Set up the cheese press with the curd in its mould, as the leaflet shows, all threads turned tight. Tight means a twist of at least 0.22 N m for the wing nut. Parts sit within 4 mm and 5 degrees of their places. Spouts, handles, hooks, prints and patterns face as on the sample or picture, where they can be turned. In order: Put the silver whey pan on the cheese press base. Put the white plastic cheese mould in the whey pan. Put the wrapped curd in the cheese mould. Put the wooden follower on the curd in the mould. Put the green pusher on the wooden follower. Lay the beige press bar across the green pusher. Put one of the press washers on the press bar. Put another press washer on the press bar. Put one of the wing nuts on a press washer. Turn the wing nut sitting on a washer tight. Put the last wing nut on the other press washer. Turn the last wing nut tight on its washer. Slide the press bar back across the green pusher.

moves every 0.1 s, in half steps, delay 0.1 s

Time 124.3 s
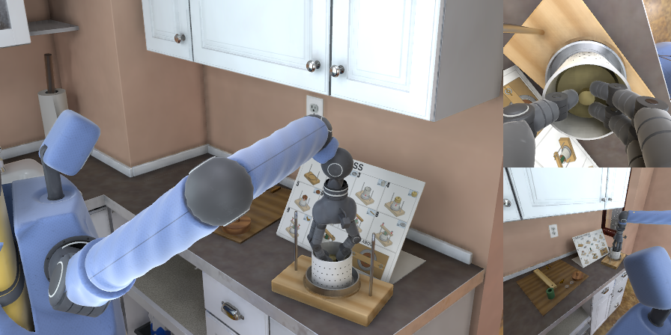C523 R551696571499600507401500484014t500477676i515513677m485513677e486604477

hold
R498496500i500502501
R498482500i500503501
R496466502t500499500
R496456502t500501500m500501500
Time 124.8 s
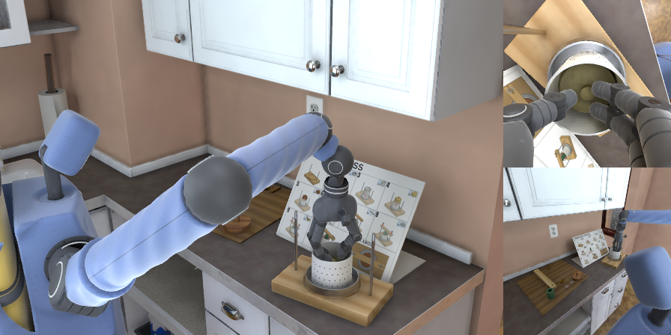C523 R551692571499600507401500484017t500475677i515516677m485514677e485603477

R496458502t500503500i500503500m500505501
R498474502i500503500m500505501
hold
R498498500t500501500m500502500
hold
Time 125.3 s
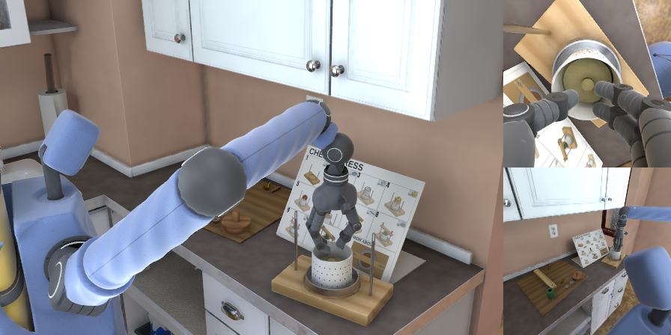C523 R551687571499600507401500484018t500478677i515519678m485519678e484601479

Rm500501500
Ri500501500
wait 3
R486488500500504500500t500492500i500509500m500509500e492494496
R472478500498510500500
R448474504498516498500t500493500
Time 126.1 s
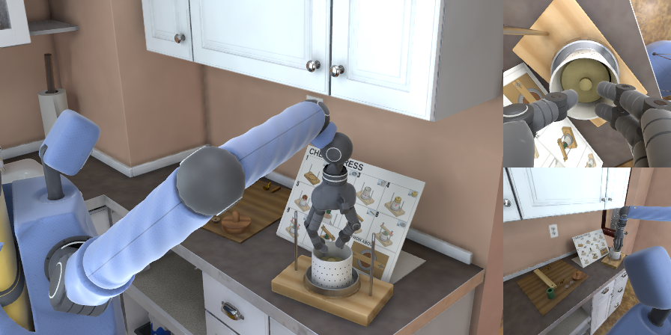C523 R549685571499600506401500488030t500473677i515526678m485526678e481599478

R426478508498522498500
R408484511498528500500
R400490517498530502500e482498480
R400498527498530502500e486494490
R402504537496532502500e494496500
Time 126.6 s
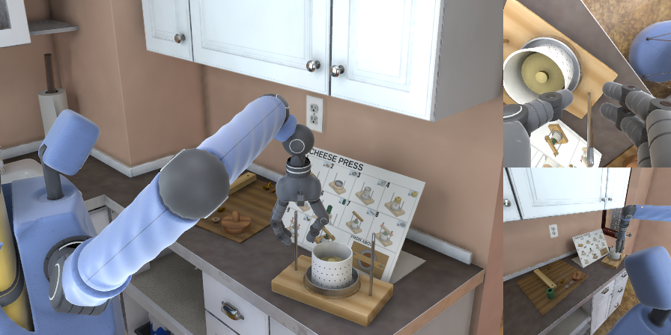C523 R525682575502600504401501514036t500470677i515529678m485528678e475597472

R410514549496534504500e506496516
R420520564498532504500e516492530
R432520576498528504500e524488546
R442520584500524502500e530490558
R449520592500520502500e532490568
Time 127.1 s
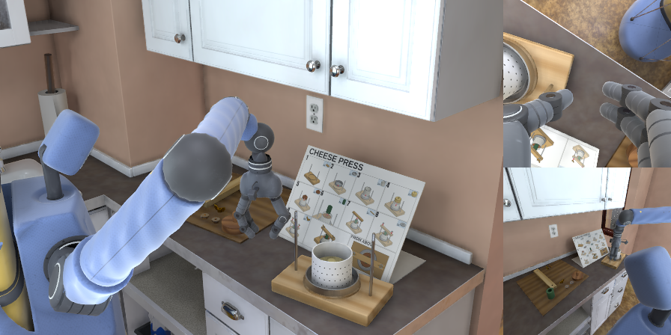C523 R504688593502600501409501542036t500470677i515529678m485529678e479593484

R455518596500516502500e532488576
R461516598500512502500e532490582
R465516600502510502500e532492586
R469514600502508502500e530494586
R471514602502506502500e527498592
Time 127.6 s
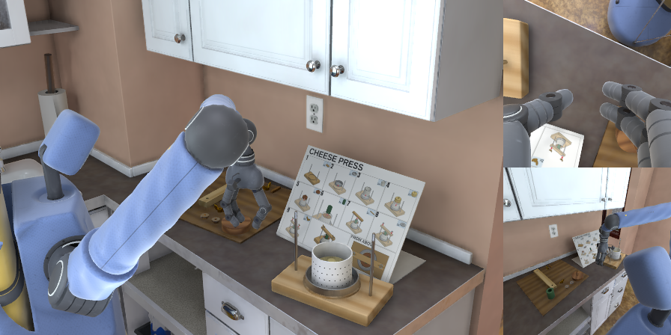C523 R495693619501600499415501552036t500470677i515529678m485529678e486588510

R473514604502506502500e523500594
R473514604e519502594
R475512604502504500500e517504596
R477514600502504500500e515506594
R477516594502504500500e511508590
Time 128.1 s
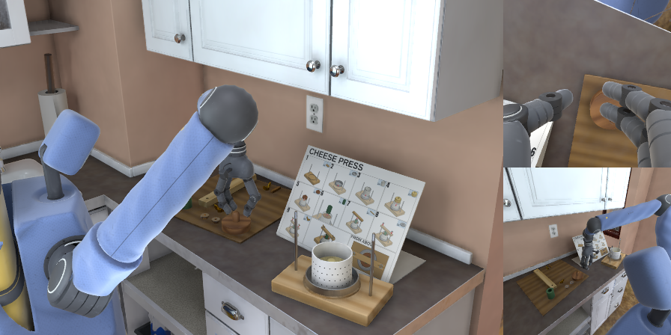C523 R489697647500600499417501556036t500470677i515529678m485529678e490587538

R482516584502504500500e510512580
R486516564502504500500e510514560
R490514542
R494508520
hold
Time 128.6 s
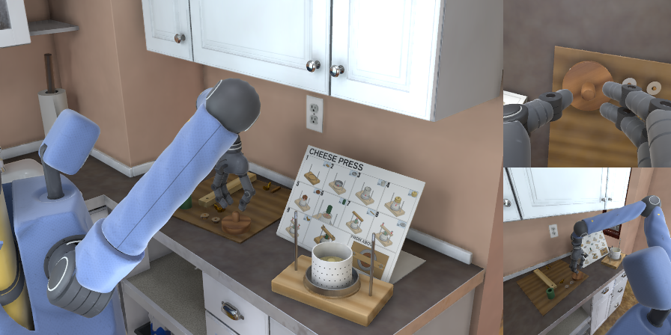C523 R486701662500600499419500558036t500470677i515529678m485529678e491589553

hold
R500512504
R502526508
R502530506
R500526502
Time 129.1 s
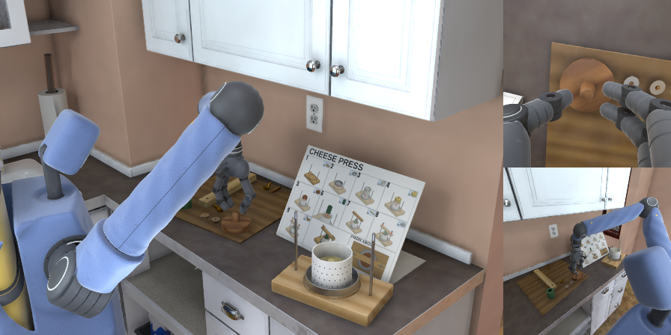C523 R487706663500600500419500558036t500470677i515529678m485529678e494592554

R498524500
R496524500e510512506
R498516502
R498504502
hold
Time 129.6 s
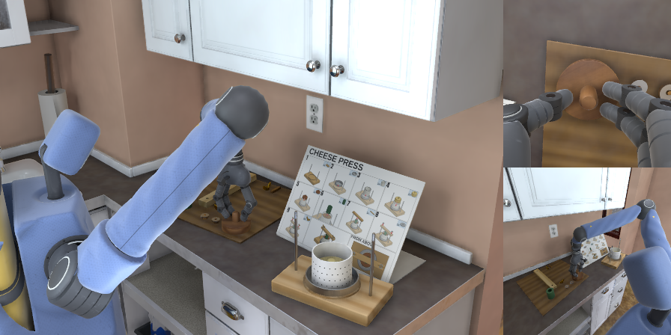C523 R487711663500600500419500558036t500470677i515529678m485529678e496594555

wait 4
R498500500
hold
hold
hold
Rt500505500i500496500m500495500
hold
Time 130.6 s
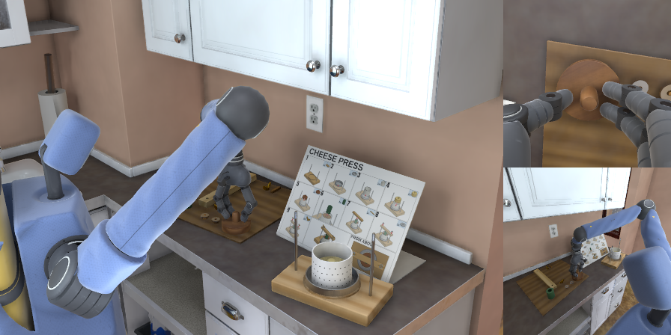C523 R487711663500600500419500558035t500471677i515528678m485528678e496594555

Rt500505500i500496500
Rt500505500i500496500m500495500
Rt500505500i500496500
Rt500505500i500496500m500495500
Rt500505500i500496500m500495500
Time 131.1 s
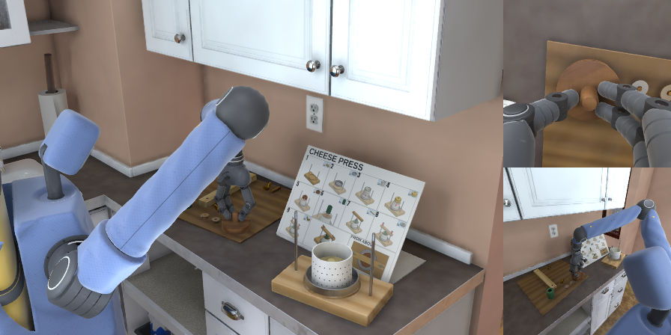C523 R487711663500600500419500558019t500479677i515522678m485521678e496594555

Rt500505500i500496500m500495500
Rt500500499i500496500m500499500
Rt500499500i500496501m500501500
Rt500501499i500501500m500499499
Rt500510497i500497498m500493498
Rt500515494i500492496m500489496
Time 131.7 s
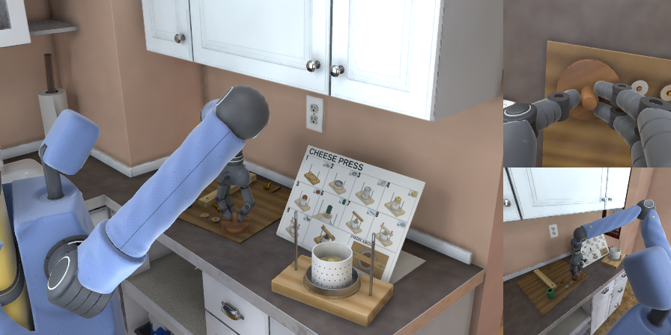C523 R487711663500600500419500558015t500481676i515518678m485519678e496594555

Rt500515494i500490496m500489496
R498490502t500513495m500489496
R498478502i500491497
R502474496
R508476486
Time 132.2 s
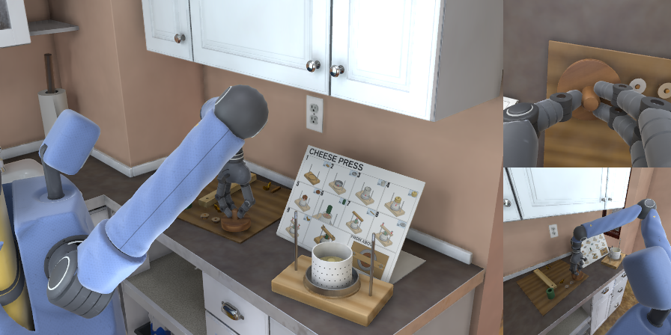C523 R487708662500600500419500558012t500483676i515518677m485518678e495593554

R522476470t500514494i500489496m500487495
R536472452t500516493i500488496m500486495e496490446
R546468438t500518492i500487495m500484494e492488434
R554464430i500487495e494492426
R560464426e492494424
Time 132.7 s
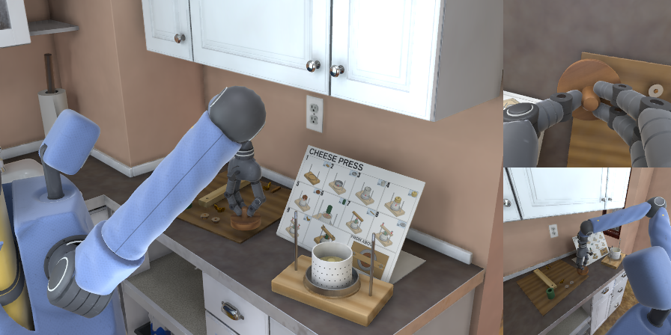C523 R498701648500600501419500558011t500484676i515517677m485518678e493590538

R560464426500500498500e490494426
R560464426e486496430
R562462426e486496436
R562462428e484496440
R564462430500502496500e482496444
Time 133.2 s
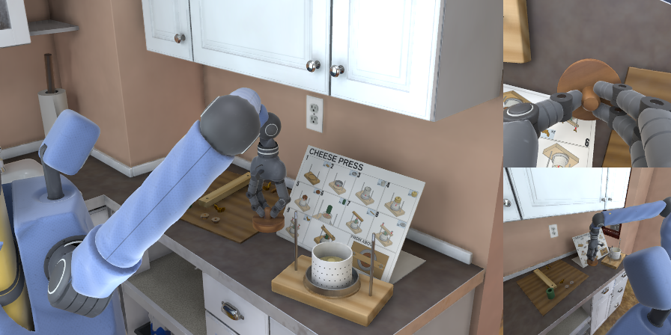C523 R516691627500600502419499558011t500484676i515517677m485518678e490589518

R564460430e482498448
R564458430500500496500e482496454
R564460434e482496460
R564460434500500496500e484498464
R564462430e484498464
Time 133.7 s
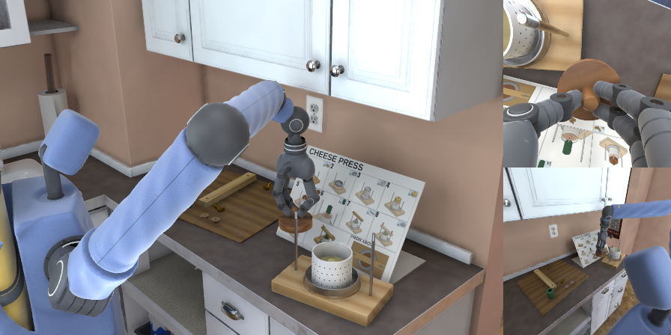C523 R535681607502600504419500559011t500484676i515517677m485518678e484588504

R560466424e484500466
R554472418e486502466
R544484414496500500500e488504466
R537492410494500500500e488506466
R526502416494500502500e490508468
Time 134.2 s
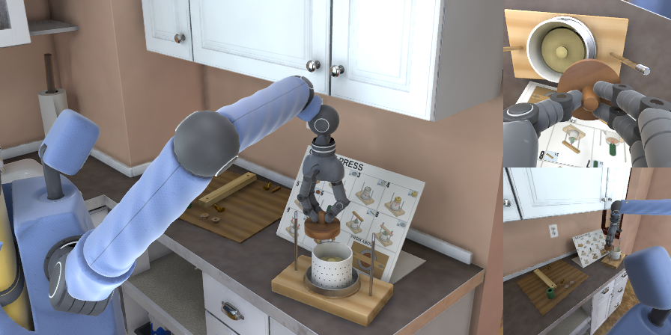C523 R549675583502600503419500558011t500484676i515517677m485518678e480589493

R516506430494500502500e494506476
R508504452496500502500
R500502474496500502500
R498500490
hold
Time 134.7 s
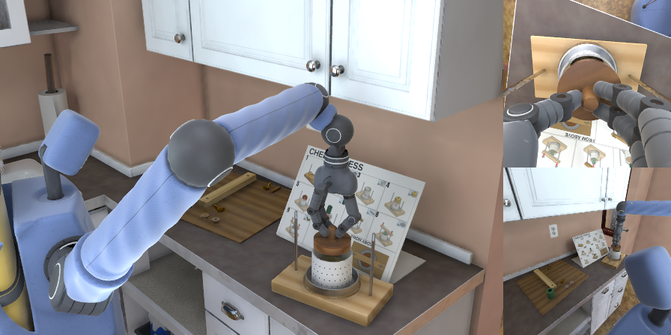C523 R552677571500600500419499558011t500484676i515517677m485518678e478590488

hold
R496508500
R496518498504500500500
R498518498
R498514498
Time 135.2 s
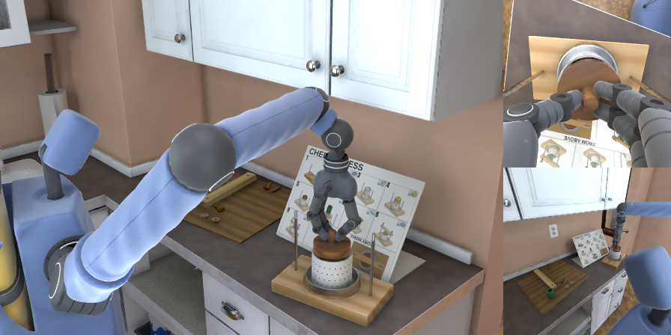C523 R552681571499600502419498558011t500484676i515517677m485518678e480593485

hold
R496498502
hold
hold
R498510502
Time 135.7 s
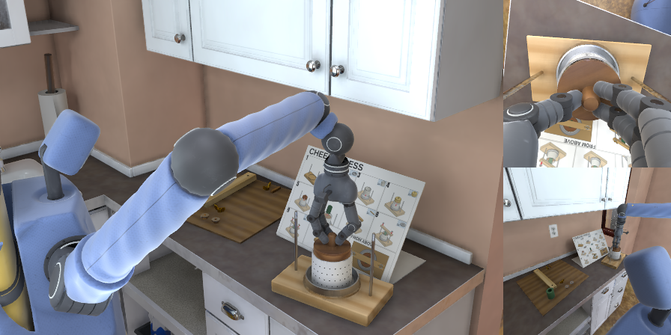C523 R552682571500600502419499558011t500484676i515517677m485518678e480594485

R498524502
R498530502e512516492
R498528502e512514494
R498522502e512514494
R498514502t500517493i500486495
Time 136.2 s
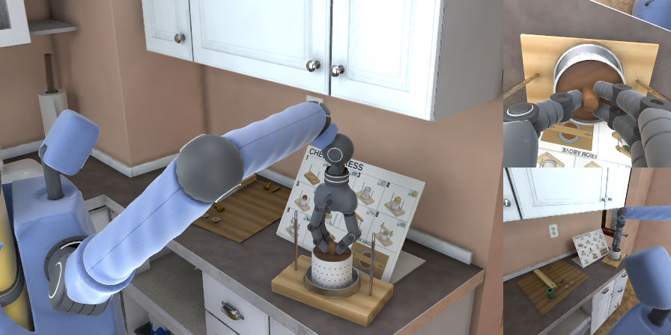C523 R552690571499600502419499558011t500484676i515517677m485518678e483597483

R496506502
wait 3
Rt500509497i500493498m500492498
Rt500501500i500499500m500499500
Rt500499500i500501500m500501500
Rt500497500i500503500m500503500
Rt500497499i500504499m500504499
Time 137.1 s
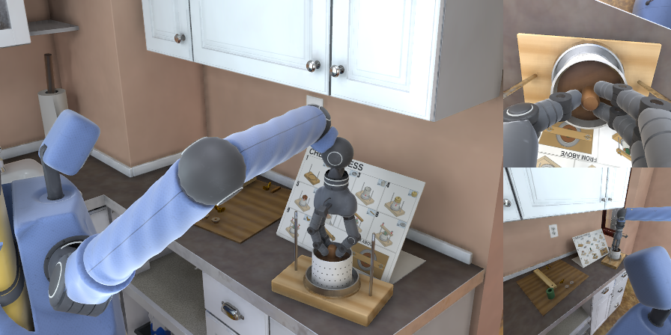C523 R552691571499600502419499558015t500482677i515519678m485519678e483597483

Rt500492500i500507500m500507500
Ri500507500m500507500
Ri500504500m500503500
Ri500501500
hold
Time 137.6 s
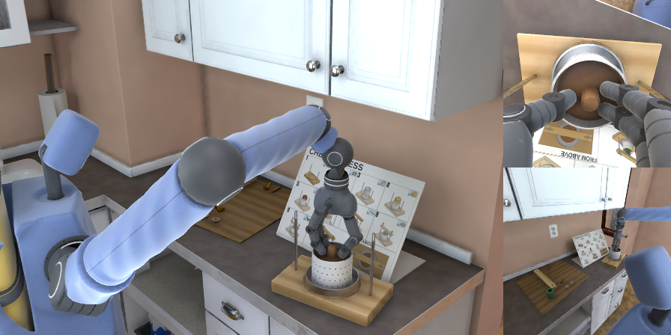C523 R552691571499600502419499558030t500473677i515526677m485526678e483597483

R498492502
R498482502i500500501
R498474500
R496472500
R496478502
R498488502
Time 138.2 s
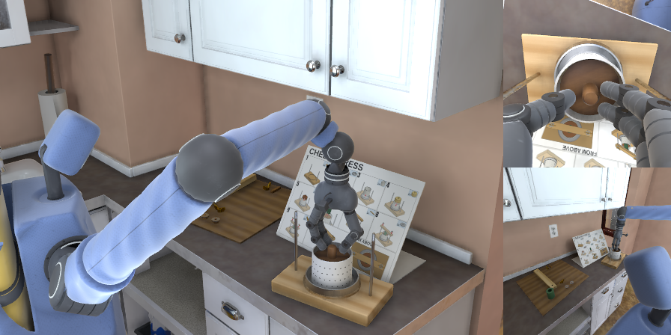C523 R552686571500600502419499558030t500473677i515526678m485526678e482595484

hold
hold
hold
R504492514500500498500t500491500i500508500m500508500
R512488530t500485500i500514500m500514500
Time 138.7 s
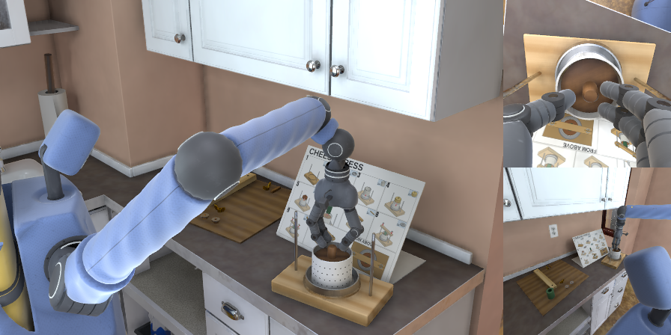C523 R553685571500600502419499558030t500473677i515526678m485526678e482595485

R508490552502500498500e514492538
R500492570502500496500
R480494584
R461502590502500498500
R446508588e516500534
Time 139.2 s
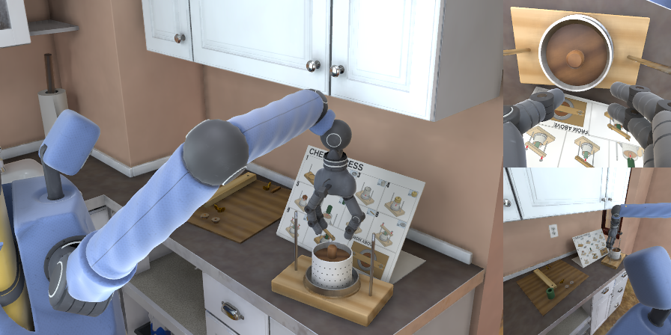C523 R552684589502600502419500558058t500459677i515540678m485539678e486592498

R436514584e512496534
R428514580e514500532
R424516578e514502532
R424516576
R424516574500500502500
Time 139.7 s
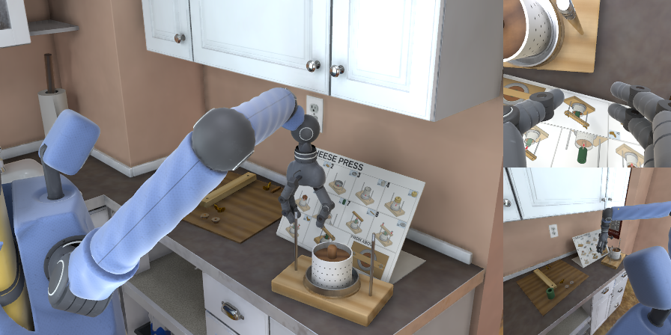C523 R534689612503600502419501558059t500458677i515540678m485540678e489591509

R422514572e514500544
R420514574e510498546
R420514574e512500548
R422514572e512502552
R420512572e510500556
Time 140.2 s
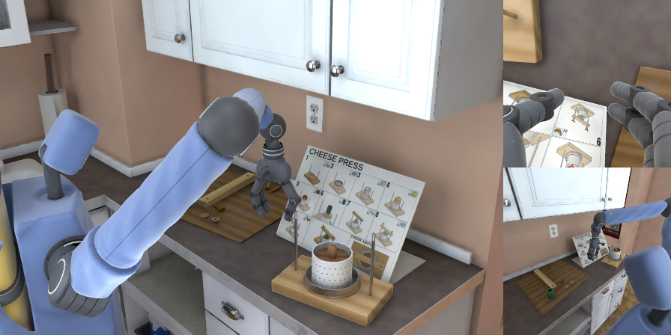C523 R513694632502600502419501558059t500458677i515540678m485540678e491589524

R420510572500500502500e508500560
R420508574e506502566
R422508574e504502568
R422506574500500502500e502500570
R422506576e498500572
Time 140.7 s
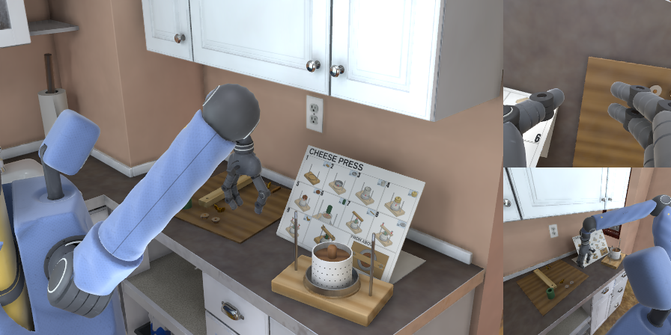C523 R492697652502600501419501559059t500458677i515540678m485540678e490587544

R422504576e494502572
R422500574e492502574
R424500576500500502500e488502578
R424500578e484504580
R424500578e480504578
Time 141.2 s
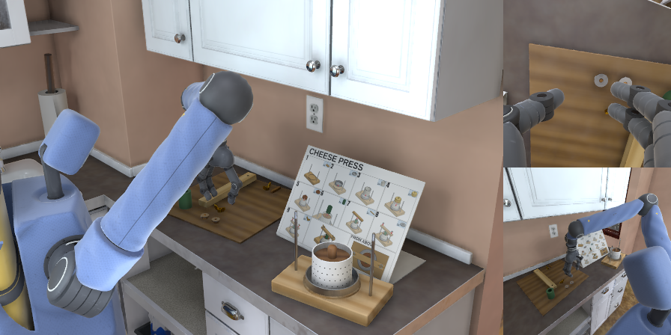C523 R471698674501600500419501559059t500458677i515540678m485540678e485587567

R424498576e476504578
R424498576e472504580
R426498576e468506578
R432500574e468508576
R438502566e470512570
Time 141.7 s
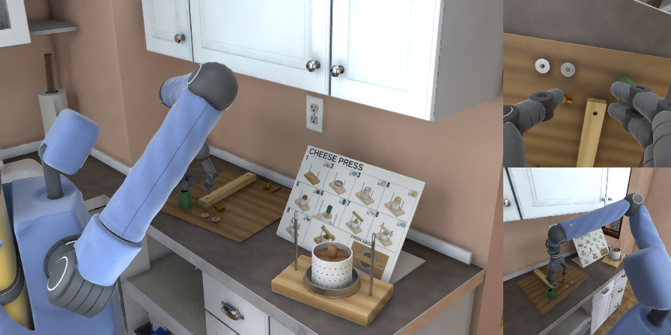C523 R450698695501600500419501559059t500458677i515540678m485540678e476587590

R452508550500500502500e480512552
R470512530
R486506512
R496500502
hold
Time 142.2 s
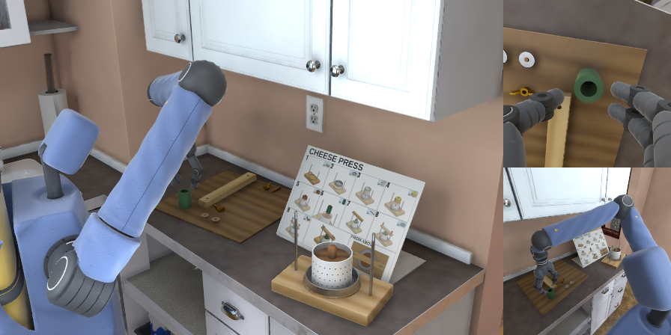C523 R441701705500600499419500559059t500458677i515540678m485540678e472589598

hold
R496512498
R494526496
R494530496
R496528498
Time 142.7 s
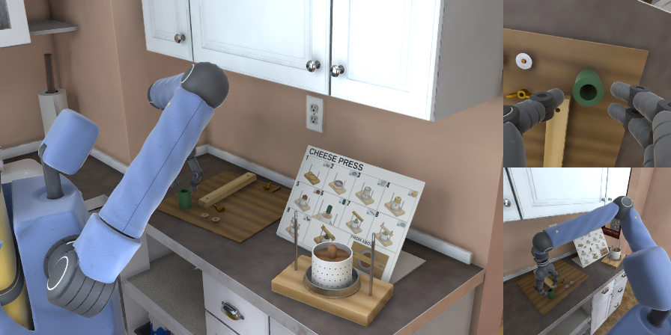C523 R441704704500600500419500559059t500458677i515540678m485540678e474591599

R496526498
R498524500
R498516500
hold
hold
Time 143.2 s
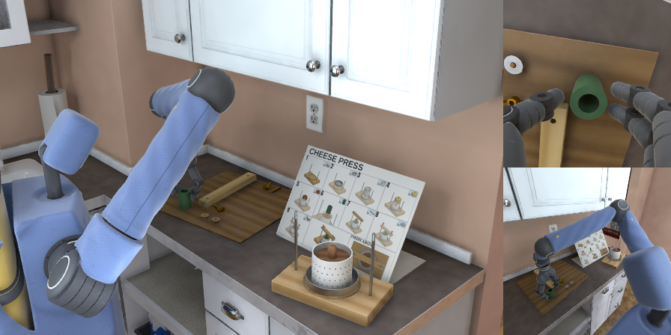C523 R441711704500600500419500559059t500458677i515540678m485540678e477594601

hold
Rt500508500i500491500m500492500
Rt500512500i500487500m500488500
Rt500512500i500487500m500488500
Rt500502499i500498499m500499500
Rt500506498i500495498m500496499
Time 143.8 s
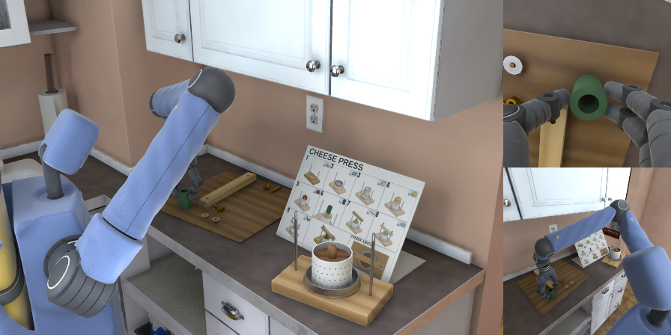C523 R441711704500600500419500559039t500468677i515529679m485530678e477594601

Rt500512496i500491497m500492497
Rt500515496i500489497m500489497
Rt500513496
R498492500t500513496i500489497m500489497
R498480500
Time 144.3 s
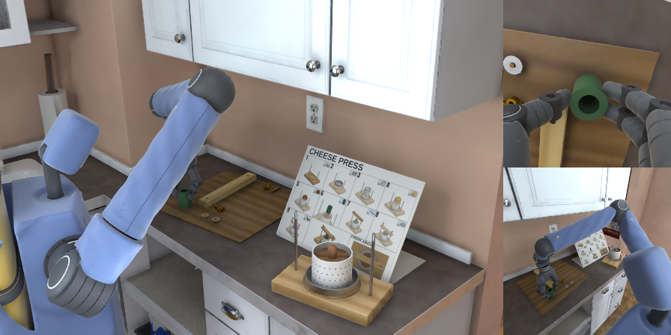C523 R441711704500600500419500559036t500470676i515529678m485529677e476594601

R502474494
R508478484
R522480470e508486464
R538478452
R548474436
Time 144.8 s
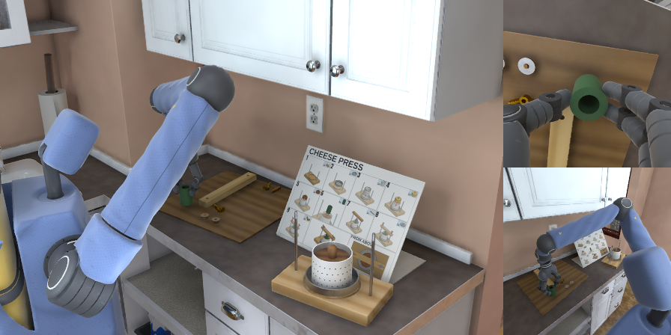C523 R445705699500600500419500559036t500470676i515529678m485529677e478590592

R558472428
R564472424e524484412
R564474422e518484412
R562472424e518488412
R564472424500500498500e514490414
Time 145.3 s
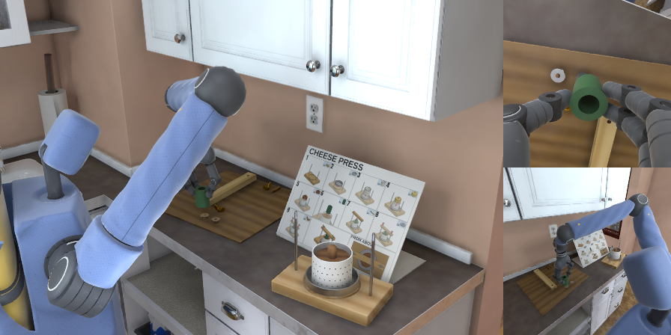C523 R462698678499600501419499559036t500470676i515529678m485529677e485586567

R566472426e510490416
R566474428e508494420
R566474428498500498500e504494422
R566474428e500496424
R566472428e498496424
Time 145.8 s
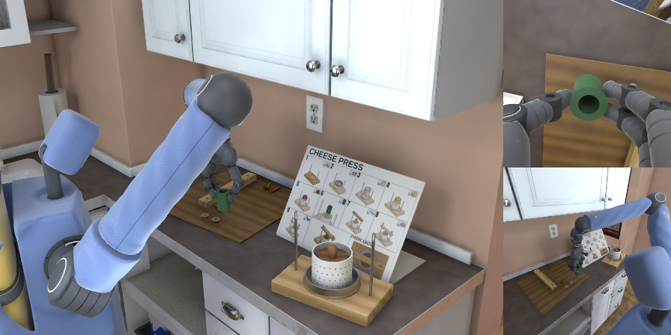C523 R481691657500600501419500559036t500470676i515529678m485529677e487585542

R568472430500500498500e496498428
R570472432e494498432
R570472432e492498438
R570472434498500496500e490500442
R570474434e490502444
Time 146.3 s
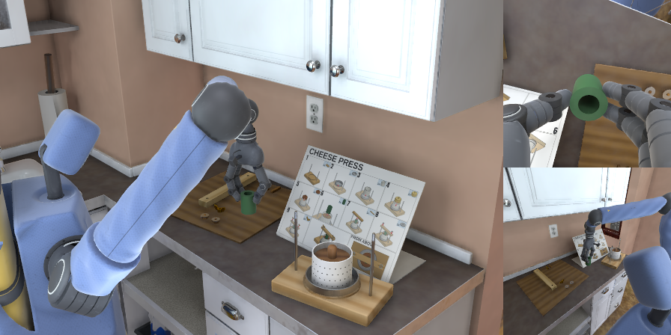C523 R501684637501600502419499558036t500470676i515529678m485529677e485585523

R572472432500500496500e488500446
R572472434e488500450
R570474434e490502458
R572474432e490502462
R572476432e490502462
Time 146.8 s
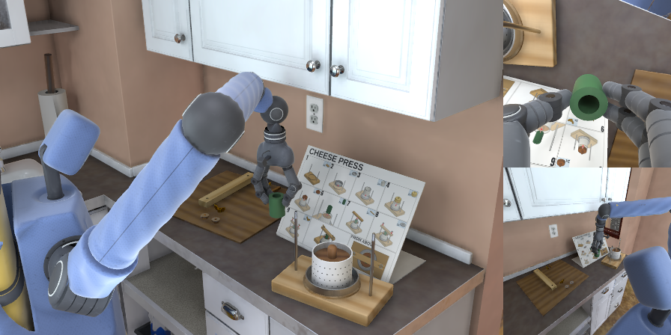C523 R522677618502600503419500558036t500470676i515529678m485529677e482585508

R570476430498500496500e490504466
R568476426e490504466
R566480424e492504470
R560484420e492504470
R554490416498502500500e492506470
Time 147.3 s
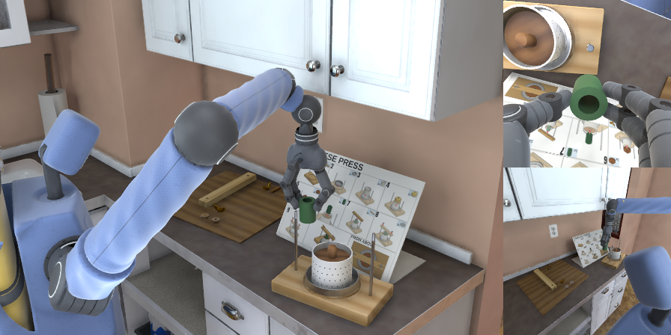C523 R542671596503600503419500558036t500470676i515529678m485529677e479586498

R544496414496500502500
R534500416494500502500
R520504430
R508506450496500500500
R502504470e496500494
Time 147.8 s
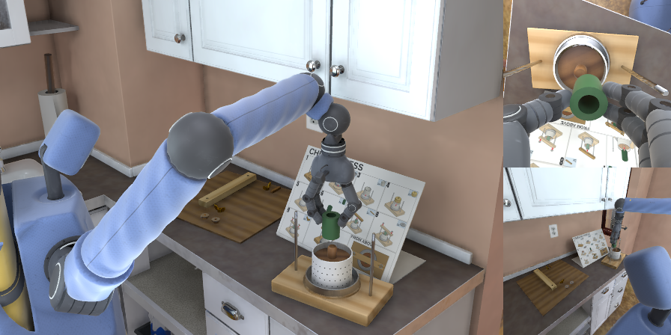C523 R552672574500600502419499558036t500470676i515529678m485529677e478589489

R498498490496500500500e498496506
Re502500506
hold
hold
R496506502502500500500
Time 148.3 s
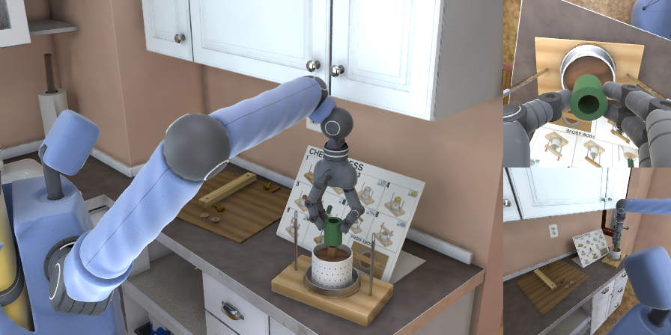C523 R552673571500600500419500558036t500470676i515529678m485529677e477588490

R494518502
R496526500
R498530502
R498530502
R498528502502500500500
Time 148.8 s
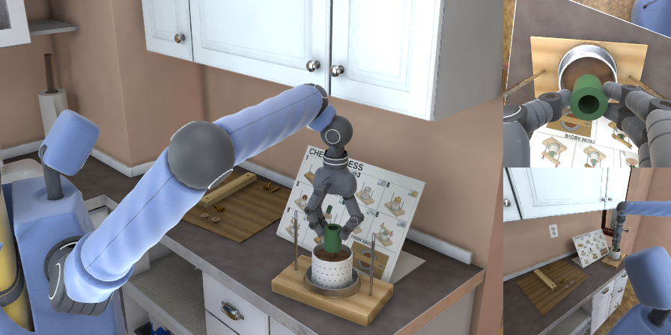C523 R552680571500600500419500558036t500470676i515529678m485529677e480593487

R498520502e510512490
R496512502
R496504502
hold
hold
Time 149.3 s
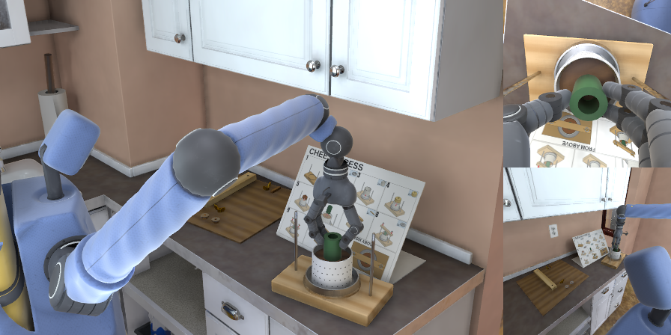C523 R552684571500600501419499558036t500470676i515528678m485529677e481594485

Rt500510497i500492498m500492498
Rt500503499i500497499m500497499
Rt500499500i500501500m500501500
Rt500498500i500502500m500502500
Rt500497500i500503500m500503500
Rt500496500i500504500m500504500
Rt500494500i500507500m500506500
Ri500505500
hold
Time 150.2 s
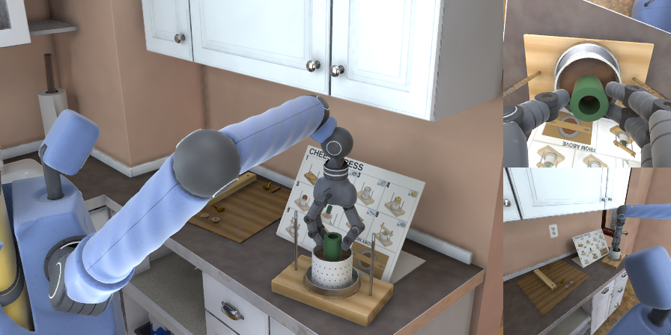C523 R552684571500600501419499558049t500464676i515535678m485536677e481594485

hold
R498494502t500499501m500500501
R498482502
R496468502
R496462506
